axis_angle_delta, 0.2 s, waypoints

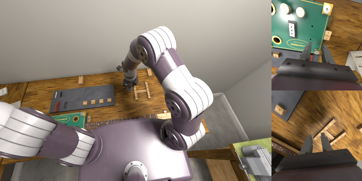R 396 -30 108, 0 0 -100, 80 -60 0, 31. L 225 501 107, -1 -1 -100, 0 100 -1, 36. Base. Camera 6 -6 786, 47 -7 -88, -14 -99 0

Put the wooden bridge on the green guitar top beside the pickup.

right position: 0.0 0.0 0.0
left position: 2.2 -0.3 -0.1; gripper: 3.6
base: 0.0 0.0 0.0
